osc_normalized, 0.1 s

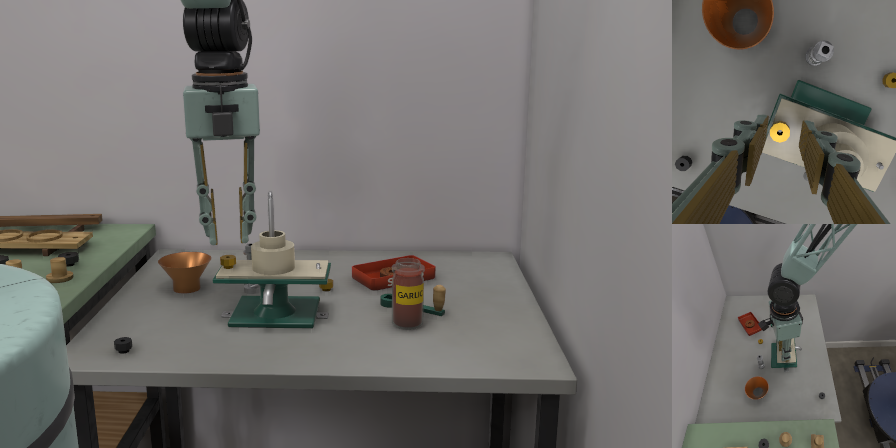R 506 -637 157, 0 -1 -100, -54 -84 0, 39. Base. Camera -550 45 512, 72 -64 -27, -66 -75 -1

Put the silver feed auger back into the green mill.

[0.021, -0.027, 0.010, -0.002, -0.001, 0.110, 0.55, 0.000, 0.000, 0.000]
